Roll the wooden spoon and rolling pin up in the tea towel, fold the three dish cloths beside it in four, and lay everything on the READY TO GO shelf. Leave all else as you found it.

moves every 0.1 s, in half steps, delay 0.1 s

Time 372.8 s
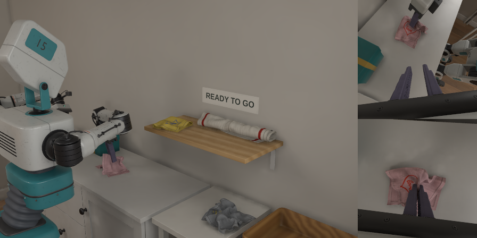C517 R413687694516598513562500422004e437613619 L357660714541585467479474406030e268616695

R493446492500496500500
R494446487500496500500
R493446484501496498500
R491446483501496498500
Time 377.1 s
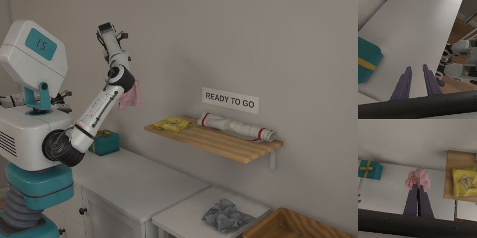C517 R442583666524591533571507430004e446561583 L357660714542585467479474406030e268616695

R588494463494500494500e518498464
R587494460494500494500e522504466
R587496457494500494500
R583498455494500494500
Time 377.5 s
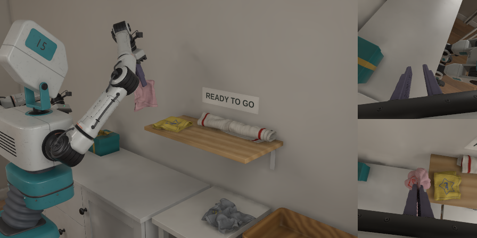C517 R461582658528592529571501430004e451561576 L357660714541585467479474406030e268616695

R577500450495500493500
R570500446495502493500e514498455
R567498444493502492500e510494455
R565498443492500493500e513500461
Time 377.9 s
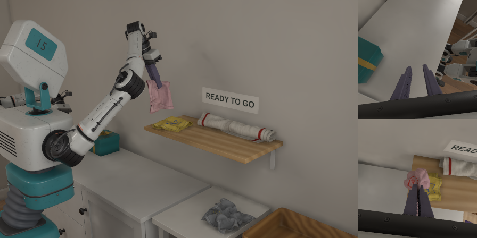C517 R478582647532591525571495430004e456562568 L357660714541585467479474406030e268617695

R568502442492500493500
R569504440492500491500
R566502441492500491500
R566500441492500493500
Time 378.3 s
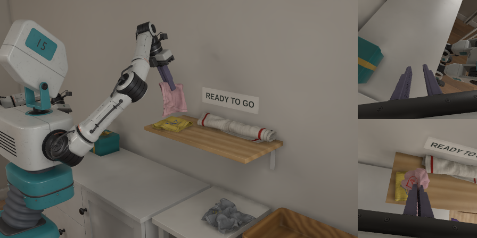C517 R493582634537591520570487430004e459564559 L357660714541585467479474406030e268616695

R567502439492500493500
R567502439492500491500
R565502438492500491500
R565502438493502492500
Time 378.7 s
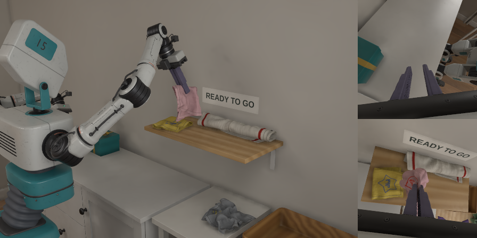C517 R508583621542589515570479432004e462566552 L357660714541585467479474406030e268616695

R565504438493502492500
R565504438491500492500
R565502438491500492500
R565502438490500490500
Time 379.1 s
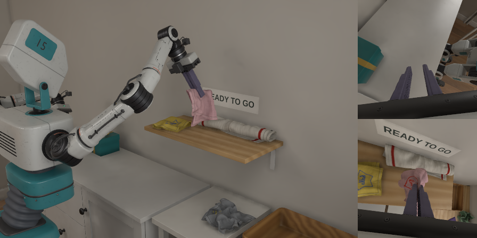C517 R522583607547588510568471433004e464569546 L357660714541585467479474406030e268616695

R566504436488502489500e501506478
R564504435488502489500
R563502437488500489500
R564504435488500489500
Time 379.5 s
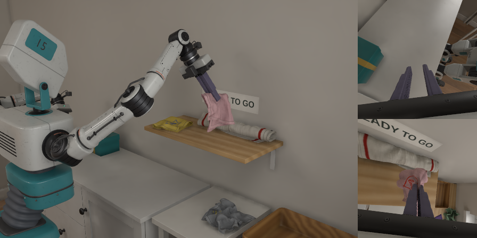C517 R536584593554584502565461435004e465571541 L357660714541585467479474406030e268616695

R564506435488502489500
R564506435487502490500
R563506437487500490500
R563508437488500489500
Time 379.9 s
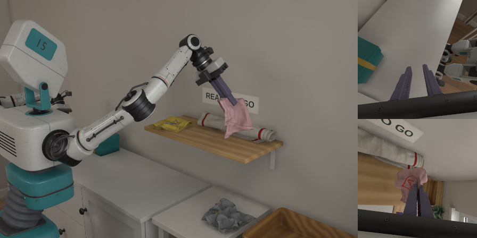C517 R550585579560580495562450439004e467574538 L357660714542585467479474406030e268616695

R563510437488502489500
R564510435486502488500
R566516432485502487500
R567522430485502487500
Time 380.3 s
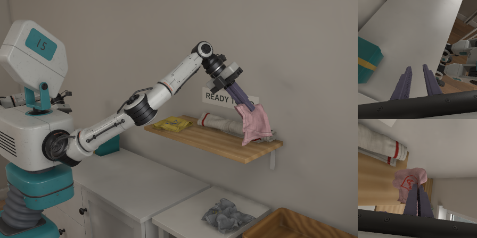C517 R564587565566574487557440444004e468577536 L357660714542585467479474406030e268616695

R558532439485502487500
R545538454484504488500
R528546472489504491500
R514554487491504495500
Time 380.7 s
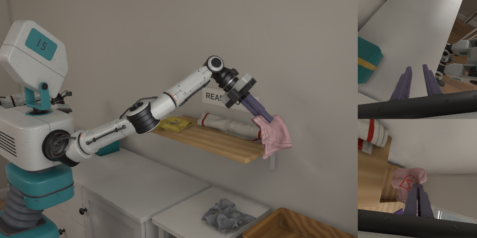C517 R576594551571566477550429451004e470583532 L357660714541585467479474406030e268616695

R506550494
R504538498496502500500
R501520498
hold
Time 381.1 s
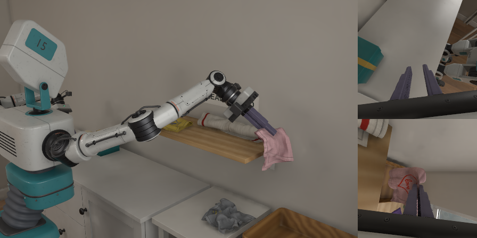C517 R579604549572563472547425453004e472588528 L357660714541585467479474406030e268616695

hold
hold
hold
hold
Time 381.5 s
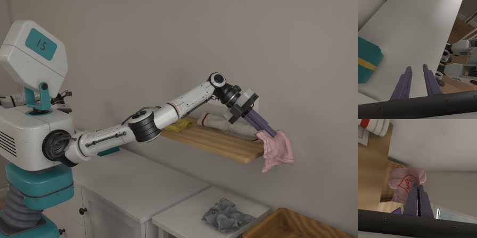C517 R579605549572563472547425453004e472588528 L357660714541585467479474406030e268616695

hold
hold
hold
hold
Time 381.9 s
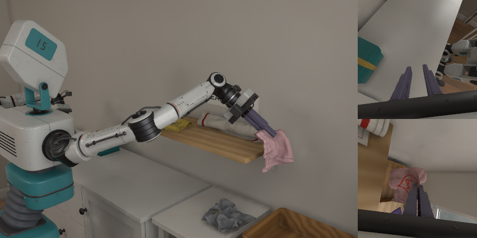C517 R579605549572563472547425453004e472588528 L357660714541585467479474406030e268616695

hold
hold
hold
hold
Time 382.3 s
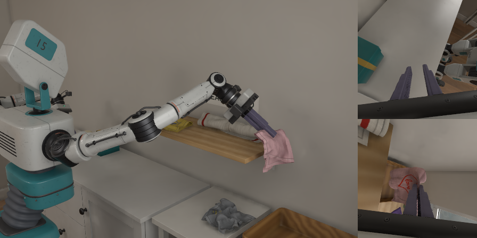C517 R579605549572563472547425453004e472588528 L357660714541585467479474406030e268616695

hold
hold
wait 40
R494508506
R490516513499502502500
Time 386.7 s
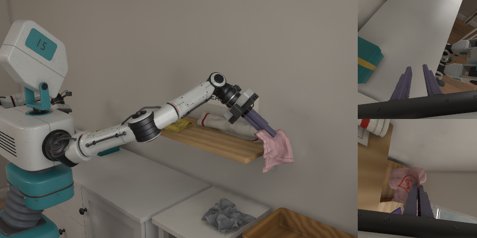C517 R579605549572563472547425453004e472588528 L357660714541585467479474406030e268616695

R484524521499504502500
R476528530499504502500
R470530533498504503500
R467526538498504503500
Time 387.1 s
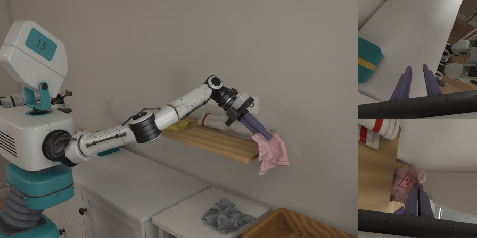C517 R575610554571564470547425453004e472589528 L357660714541585467479474406030e268616695

R463520545498504503500
R459514548
R457510547499502502500e498486515
R455508546499502502500
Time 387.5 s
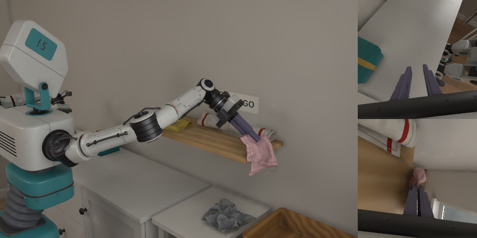C517 R567615563569565467547426453004e473589530 L357660714541585467479474406030e268616695

R454506548499502502500
R454504548500502504500
R454504548
R454504545
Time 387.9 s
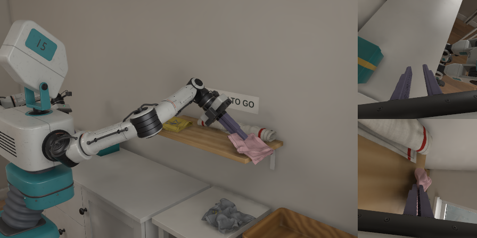C517 R557616574568565466547426453004e472586534 L357660714541585467479474406030e268617695

R454502545502502501500
R454502545
R454502545501500503500
R455500543502500504500
